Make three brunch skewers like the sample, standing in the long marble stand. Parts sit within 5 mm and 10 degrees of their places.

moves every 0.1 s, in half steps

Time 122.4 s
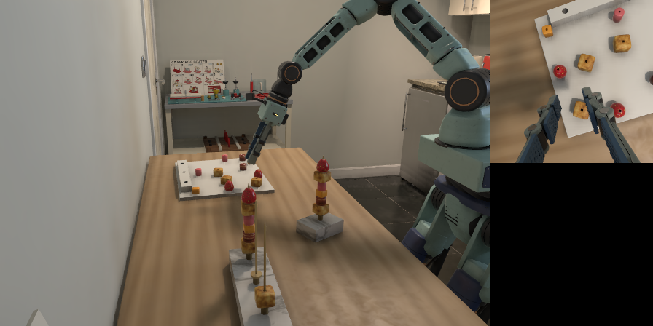C518 R504590571459591494485500599037e603472577

R481524621
R481526625
R479526623
R481524611
R486520592
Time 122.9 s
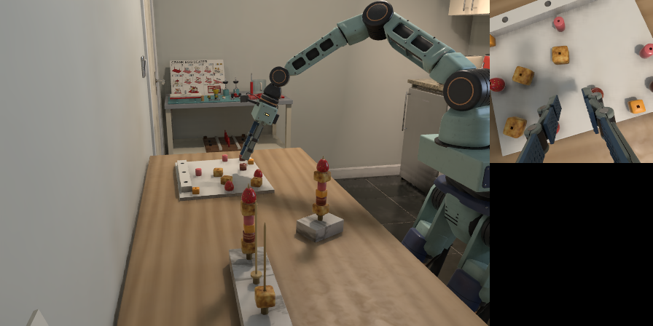C518 R499597603459591493485501599037e604489595

R490512564
R493508542
R496504516
hold
R500498500
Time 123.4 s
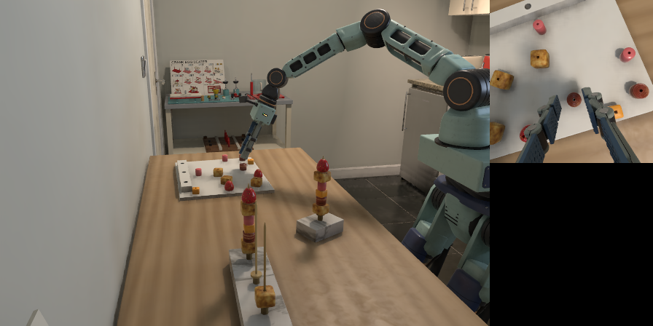C518 R498598610459591494485500599037e604495599

hold
R500502500
R500510498
R500520498
R500534500500500502500
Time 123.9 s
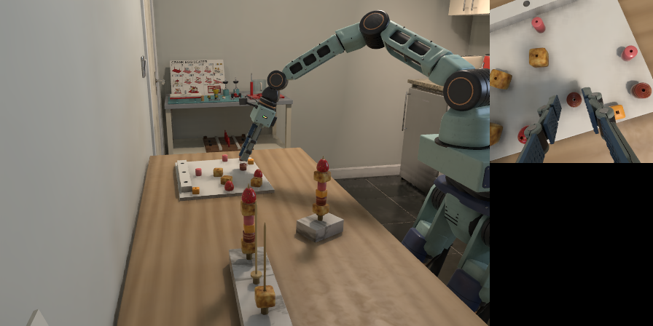C518 R498601610458591494485500599037e603496599

R500544502
R502540502
R500526500
R500512500
hold
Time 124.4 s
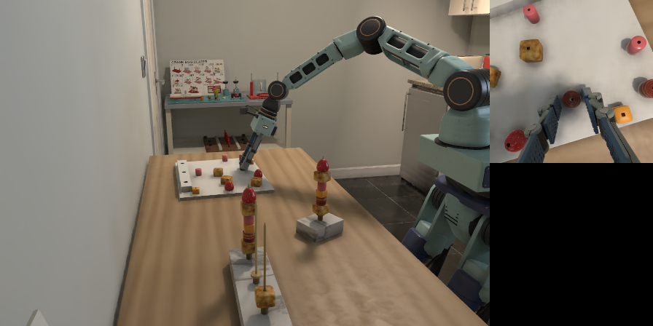C518 R498609611458590494485500599037e602500600

hold
R500500500500500500487
hold
hold
hold
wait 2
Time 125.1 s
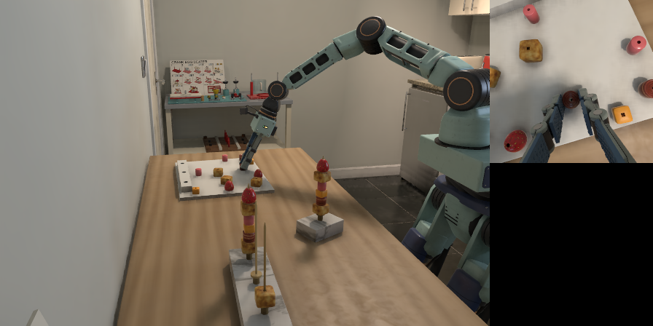C518 R498609611458590494485500599025e602500600

R500488500
R502470500
R502446494e516472496
R501428480e518458490
R504432444
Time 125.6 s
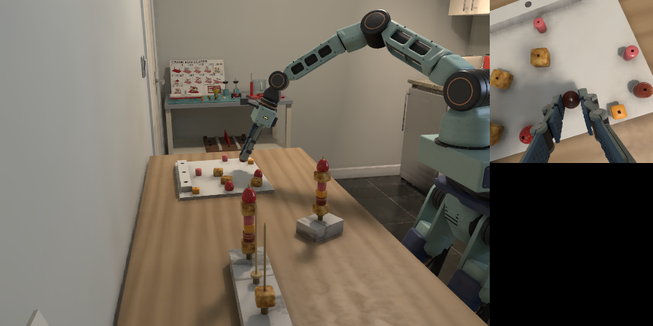C518 R498598609458590494485500599025e605494599

R506444408
R507458388
R509462382
R509464382
R509466386
